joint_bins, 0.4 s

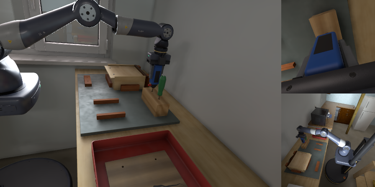R joints 3 71 20 0 89 86, 732 -29 176, 0 1 -100, 100 2 0, 42. Torso joints 591. Base. Camera 354 -726 454, 36 82 -44, 93 -34 14

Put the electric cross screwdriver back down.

128 130 126 128 129 128 132 128 128 128 128
